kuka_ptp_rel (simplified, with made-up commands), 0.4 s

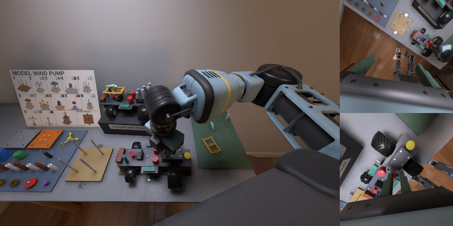R joints 115 29 -89 121 -91 91 -28, 387 -82 147, 0 -1 -100, -86 -51 1, 19. L joints 158 46 -84 105 -50 115 -110, 367 225 464, 0 0 -100, 0 -100 0, 110. Torso joints 407. Base. Head -20 45. Camera 190 -28 535, 66 -24 -71, -34 -94 0

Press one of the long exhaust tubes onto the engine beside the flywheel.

R: PTP_REL {A1 2.48, A2 5.08, A3 2.43, A4 -2.36, A5 2.80, A6 3.19, A7 -8.19}
R: GRIP(25.6)
L: PTP_REL {A1 -0.01, A2 -0.07, A3 -0.01, A4 -0.05, A5 -0.02, A6 -0.01, A7 0.01}
